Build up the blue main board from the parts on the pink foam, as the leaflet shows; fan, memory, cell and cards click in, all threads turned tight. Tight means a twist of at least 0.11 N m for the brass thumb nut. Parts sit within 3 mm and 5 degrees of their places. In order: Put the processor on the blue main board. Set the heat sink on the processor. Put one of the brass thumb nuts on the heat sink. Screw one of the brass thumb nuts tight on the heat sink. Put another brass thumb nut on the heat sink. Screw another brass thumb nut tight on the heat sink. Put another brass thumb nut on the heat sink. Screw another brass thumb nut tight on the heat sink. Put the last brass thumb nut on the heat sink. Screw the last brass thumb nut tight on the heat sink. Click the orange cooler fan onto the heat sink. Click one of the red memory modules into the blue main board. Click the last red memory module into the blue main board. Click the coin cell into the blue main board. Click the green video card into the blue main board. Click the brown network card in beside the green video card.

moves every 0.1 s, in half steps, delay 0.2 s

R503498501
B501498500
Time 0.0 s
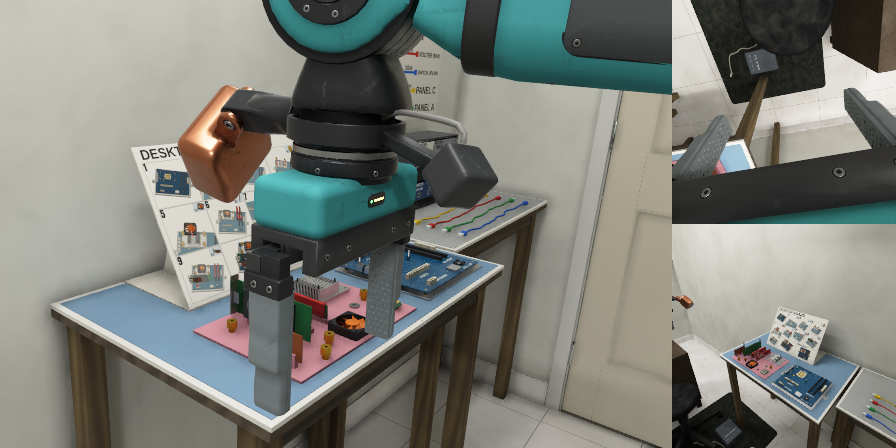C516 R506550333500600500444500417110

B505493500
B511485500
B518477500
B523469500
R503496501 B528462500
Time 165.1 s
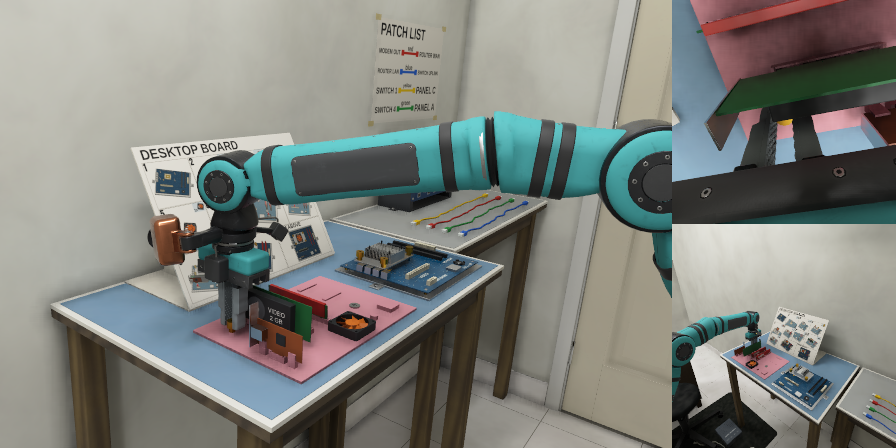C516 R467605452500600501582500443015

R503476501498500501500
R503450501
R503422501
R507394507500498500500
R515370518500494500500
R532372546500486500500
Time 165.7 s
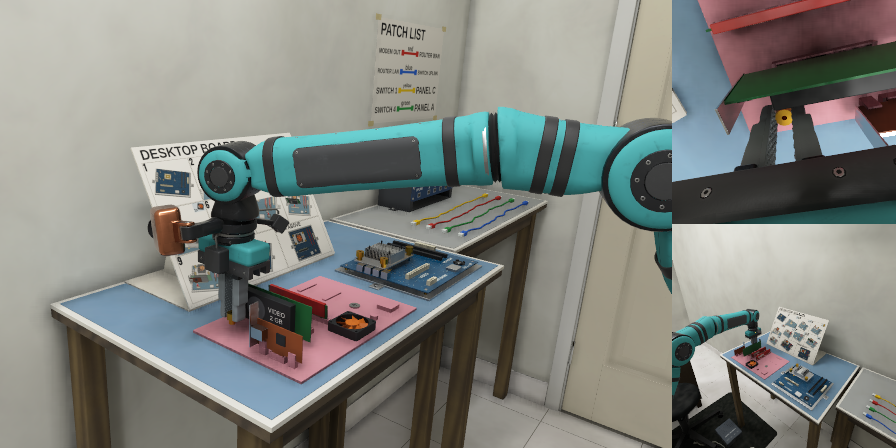C516 R467600452500600500582500443015

R557398580500476500500
R576436611500466500500
R586472628500460500500
R593492635500458500500
R595502638500458500500
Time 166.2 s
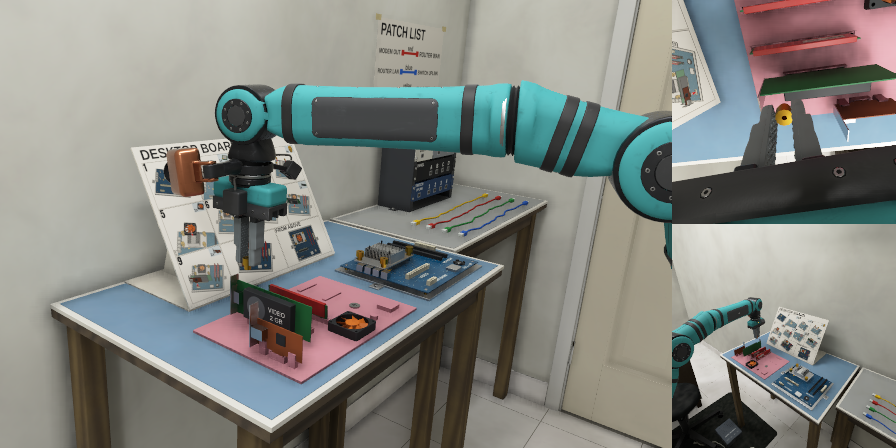C516 R475579464499600500589501454015

R596508639501456497500
R595508639502456499500
R597508639502456499500
R597508639500456500500
R596508639500456500500
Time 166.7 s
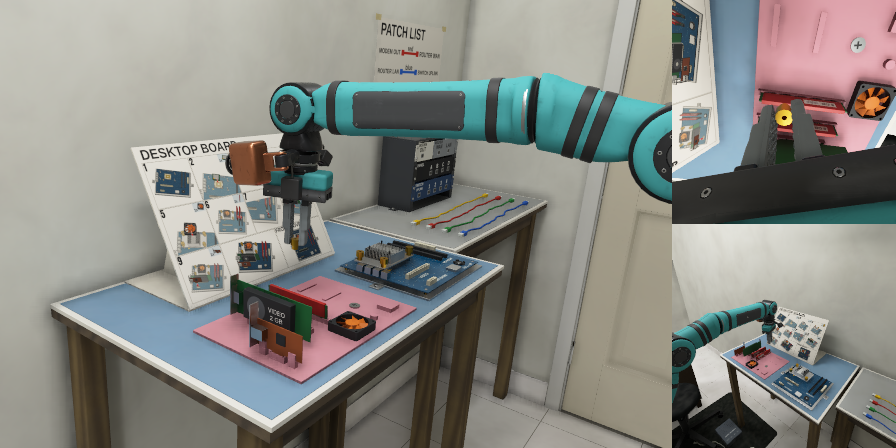C516 R490580487500600500598500478015

R596510639500456498500
R594510639502456498500
R594510639502458498500
R594510639502458500500
R595508638502458500500
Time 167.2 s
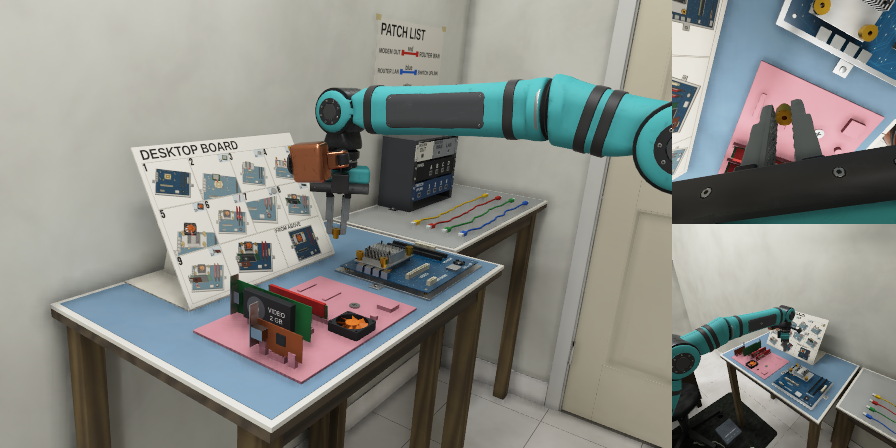C516 R508582514499600499600501507015

R594512636502456500500
R594520633502456498500
R582534618501462498500
R567548595501470498500
R546554565500480500500
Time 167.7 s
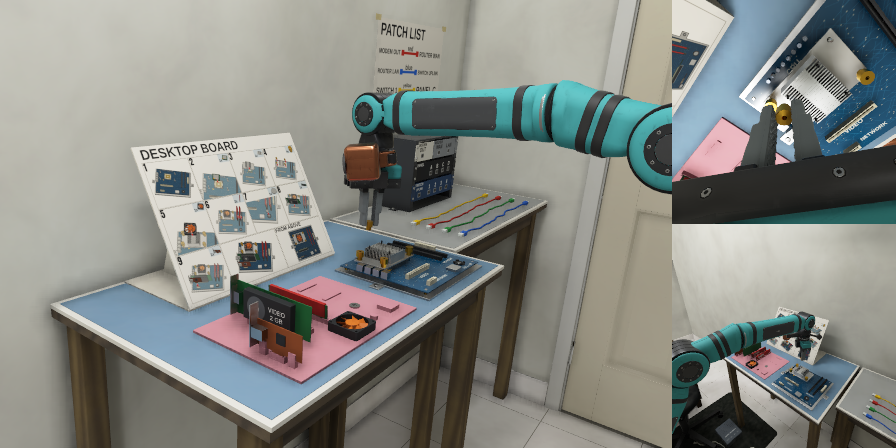C516 R527585542499600500593501538015

R527550537
R515536516502494501500
R506522505
hold
hold
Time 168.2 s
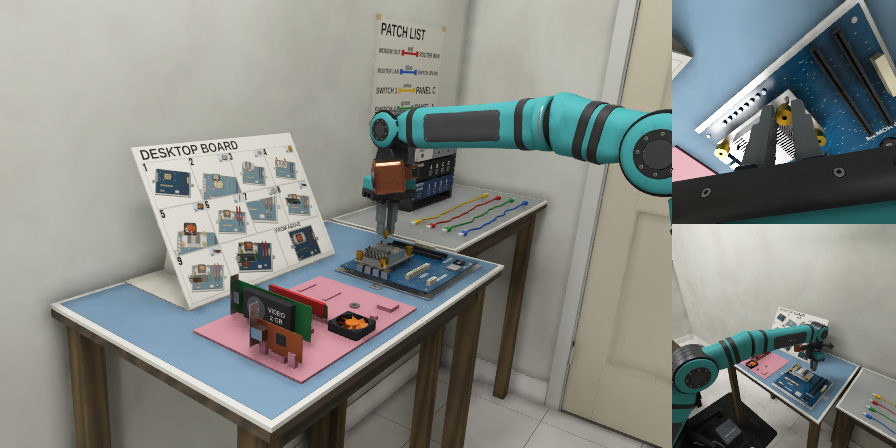C516 R534594553499600500588501548015

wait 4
R500496496
R498496495
hold
hold
hold
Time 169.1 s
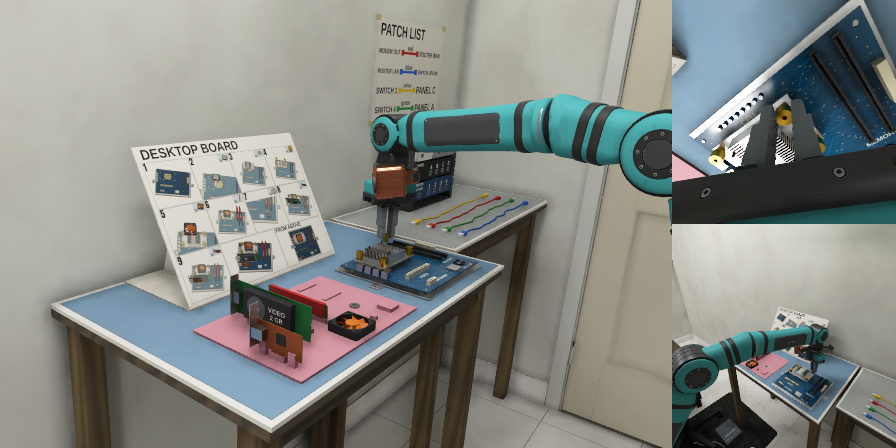C516 R534595553499600500588501548015

hold
R500498496
R503502495501500498500
R504504493
R503508495
R502510497
R502510497
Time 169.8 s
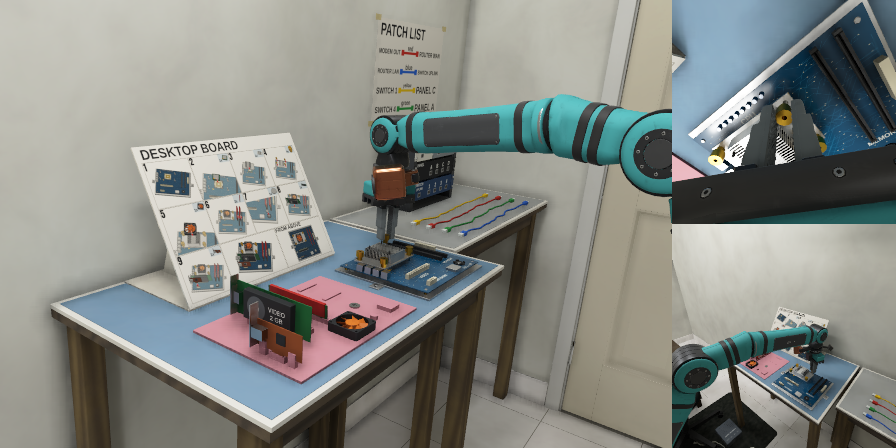C516 R534596553500600500588500548015

R501510498
hold
R501504498
hold
hold
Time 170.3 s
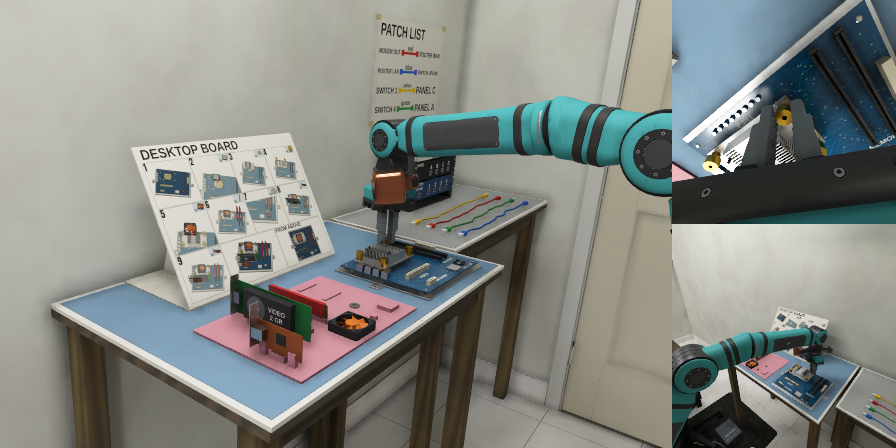C516 R534598553500600500588499548015

hold
R499498497500544500500
R501498498500590500500
R502498496500630500500
R501498496500648500500
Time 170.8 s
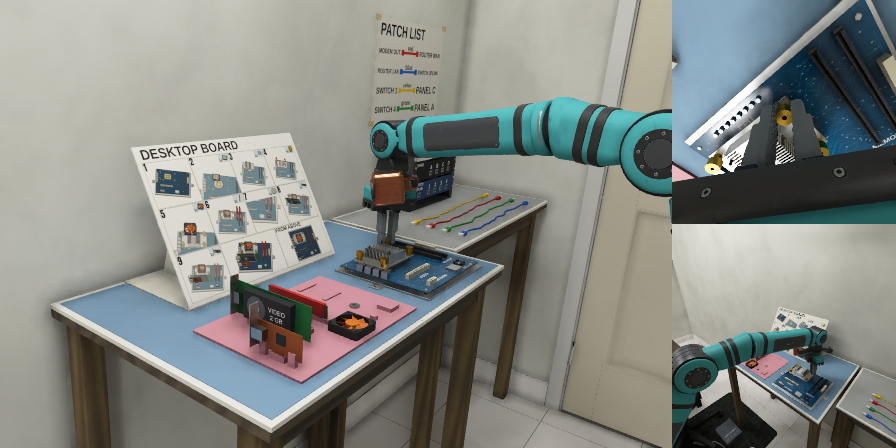C516 R535599553500600500591500541015

R501498496500654500500
R502498496500656502500
R501498496502656501500
R500498496503656501500
R500498497502656499500
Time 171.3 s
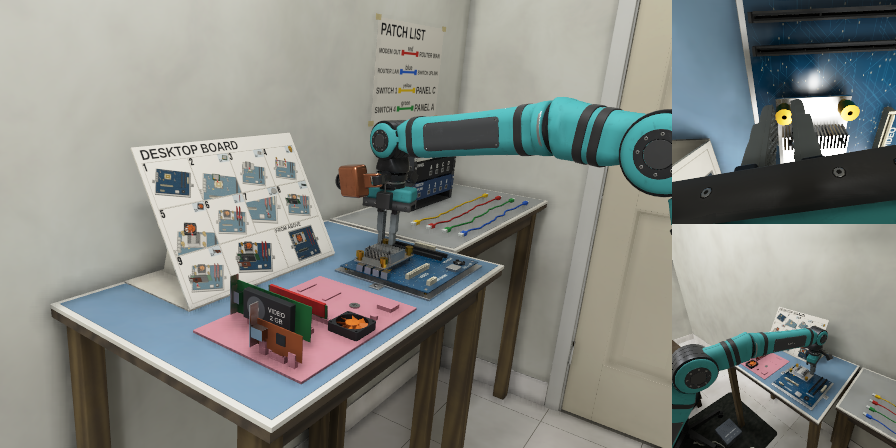C516 R535599553500600499580499441015

R501498496500656500500
R500498496502656501500
R499498496502656501500
R499496496502656500500
R500496494502656500500
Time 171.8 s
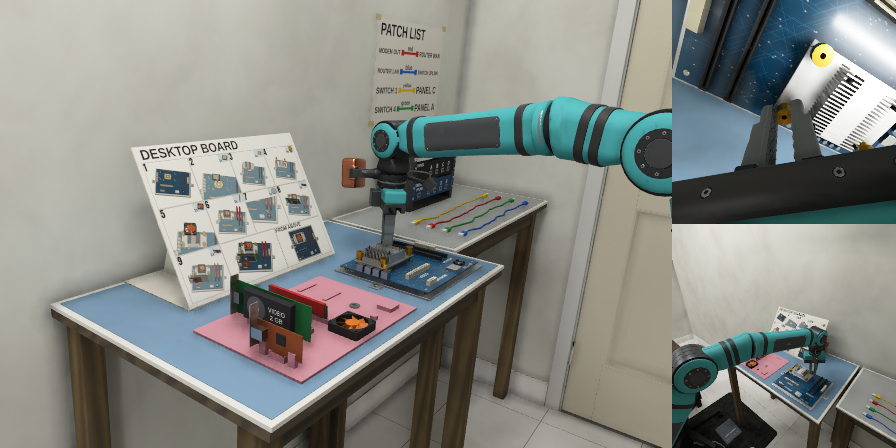C516 R535599552500600500492500400015

R498496494502656499500
R497496495502656499500
R498496494500656500500
R498496496500656500500
R497496496500656500500
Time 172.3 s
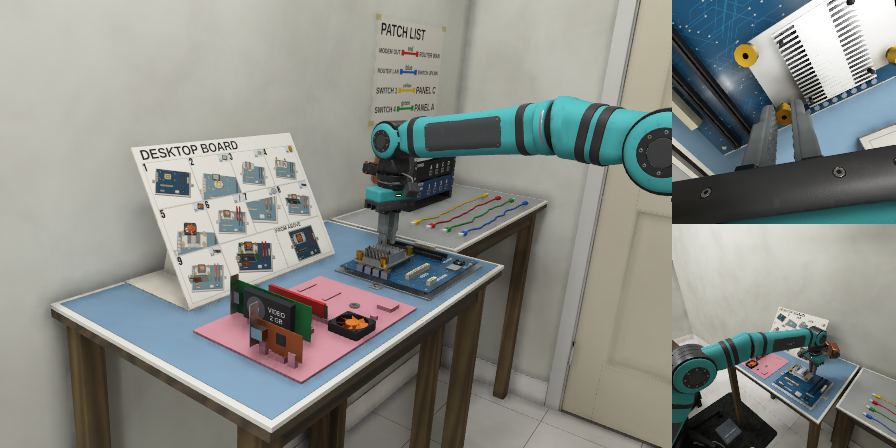C516 R535599552500600500416500446015

R497496497500656500500
R496496498500656500500
R497496496500656500500
R497496497500656500500
R496496498500656500500
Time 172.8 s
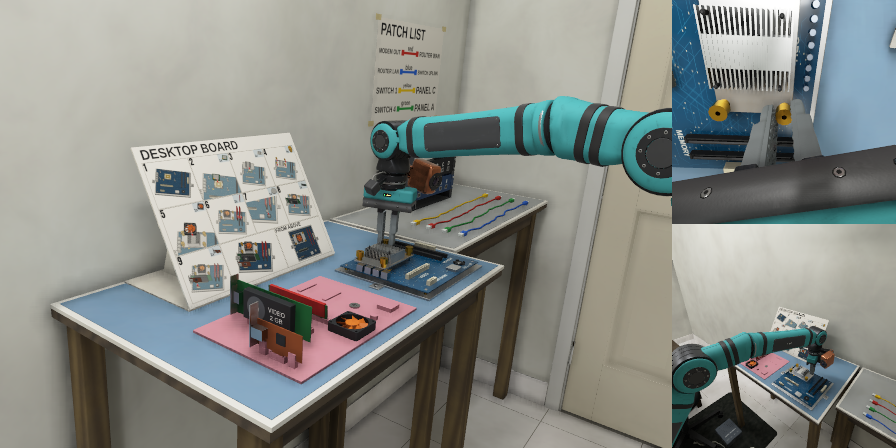C516 R535599552500600500410500543015

R499496499499656501500
R498496499499656502500
R498496499499656502500
R498496500500656502500
R498496498500634502500
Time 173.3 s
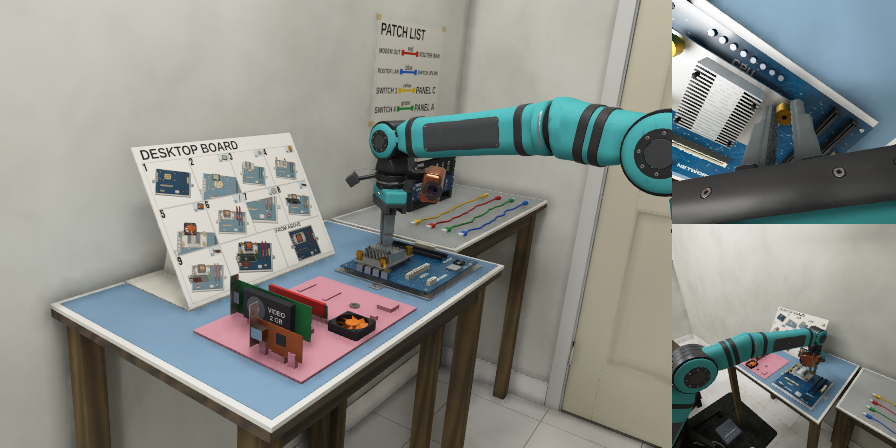C516 R534599552501600500490500599015

R498496499500592502500
hold
hold
hold
hold
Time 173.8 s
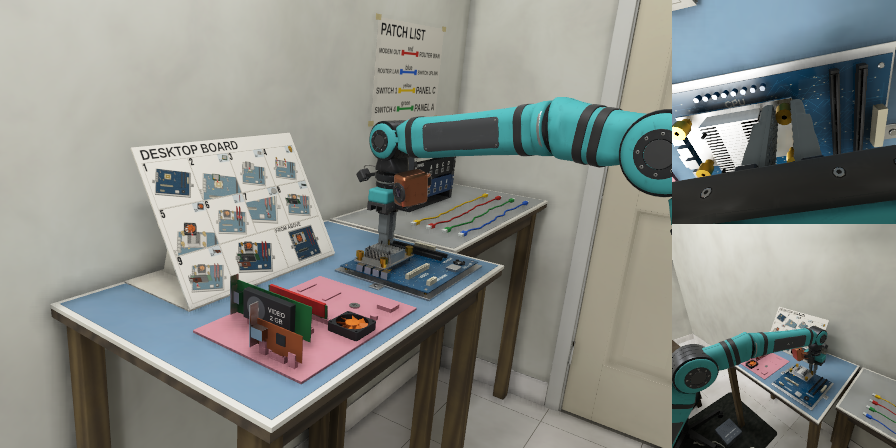C516 R535599552501600500556500583015

hold
R499496496500456500510
R499496496498410501506
R499496496498370501500
R500496496499350503500
